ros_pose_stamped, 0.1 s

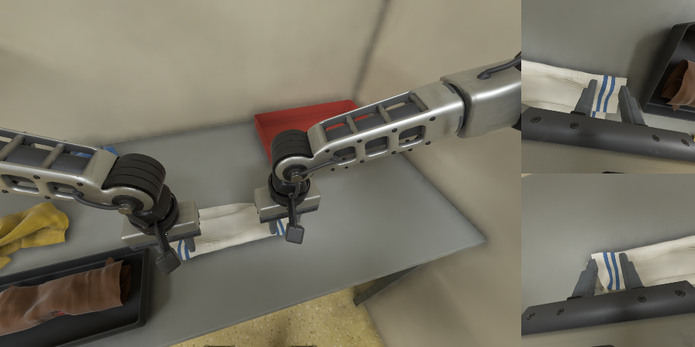R 351 -49 53, 1 -1 -100, -25 97 -1, 35. L 300 162 53, 0 0 -100, -26 97 0, 35. Base. Head 0 49. Camera 118 0 487, 66 0 -75, 0 -100 0
right_pose: {position: {x: 0.3508, y: -0.0488, z: 0.0531}, orientation: {x: -0.127, y: 0.992, z: -0.004, w: 0.002}}
right_gripper: {position: 0.0350}
left_pose: {position: {x: 0.2999, y: 0.1618, z: 0.0531}, orientation: {x: -0.131, y: 0.991, z: 0.002, w: 0.001}}
left_gripper: {position: 0.0350}
base: {forward: 0.0000, left: 0.0000, turn_left: 0.000}
head: {pan: -0.001, tilt: 0.850}

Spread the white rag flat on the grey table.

right_pose: {position: {x: 0.3518, y: -0.0488, z: 0.0471}, orientation: {x: -0.126, y: 0.992, z: -0.004, w: 0.002}}
left_pose: {position: {x: 0.3010, y: 0.1628, z: 0.0471}, orientation: {x: -0.131, y: 0.991, z: 0.002, w: 0.001}}
base: {forward: 0.0000, left: 0.0001, turn_left: 0.000}
head: {pan: -0.001, tilt: 0.853}
